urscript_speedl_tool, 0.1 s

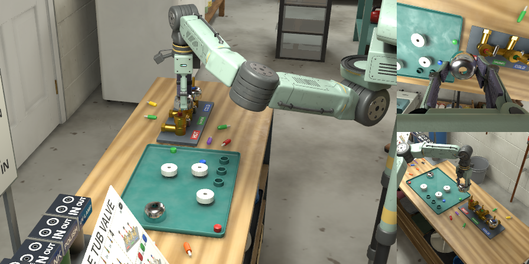R -34 699 1512, 0 100 0, 0 0 100, 56. Camera 869, 1 47 88, 100 -1 0

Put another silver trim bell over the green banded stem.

speedl(in_tool([-0.007, 0.229, -0.002, 0.00, 0.00, 0.00]), a=5)
rq_move(153)
